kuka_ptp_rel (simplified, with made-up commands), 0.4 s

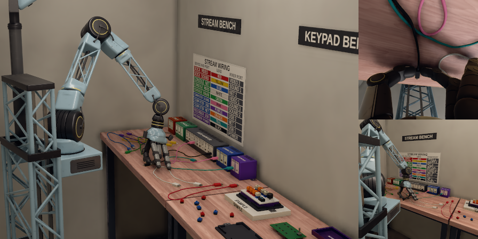R joints -44 39 -52 128 35 47 59, 484 -8 8, -26 -5 -96, -4 -100 7, 8, tips 0 -17 159, 30 121 160, 0 15 161, -30 124 157. Torso joints 469. Base. Camera -899 -2158 818, 57 79 -23, 81 -58 1

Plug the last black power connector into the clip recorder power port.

PTP_REL {A1 -0.66, A2 -0.78, A3 -0.82, A4 -0.02, A5 -0.87, A6 0.66, A7 0.61}
GRIP(0.0)
SET_thumb({thumb_x 0.0, thumb_y 19.8, thumb_z -10.5})
SET_index({index_x 0.0, index_y -11.5, index_z 9.2})
SET_middle({middle_x 0.0, middle_y -28.2, middle_z -17.7})
SET_ring({ring_x 0.0, ring_y -10.7, ring_z 8.6})
